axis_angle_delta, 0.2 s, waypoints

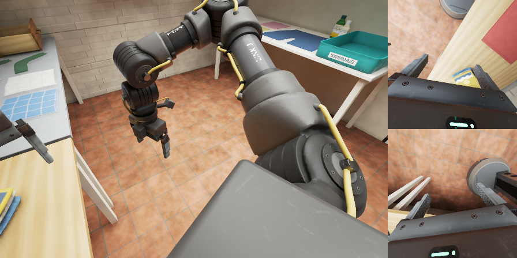R 462 -300 141, 0 0 -100, -100 -7 0, 110. L 459 -2 323, 0 0 -100, 0 100 0, 110. Base. Head -52 43. Camera 103 -66 599, 45 -57 -68, -78 -62 0

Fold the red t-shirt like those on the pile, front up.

right position: -0.1 0.1 0.0; rotation: -0.79 -0.61 0.08 0.1
left position: -0.1 0.1 0.1; rotation: -0.60 -0.80 -0.11 0.1
base: 0.0 0.0 5.4
